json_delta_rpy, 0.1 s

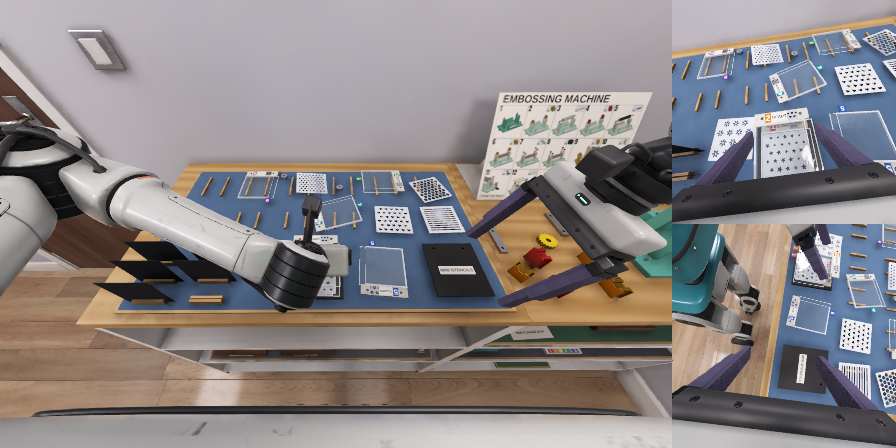R 342 -266 1018, 0 34 -94, 100 0 0, 120. L 426 47 923, 62 1 -78, 1 -100 0, 111. Base. Head 0 50. Camera 147 0 1355, 64 0 -77, 0 -100 0

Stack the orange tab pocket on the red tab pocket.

{"left": {"position": {"x": 0.1, "y": -0.2, "z": -1.6}, "grip": 0.84}}
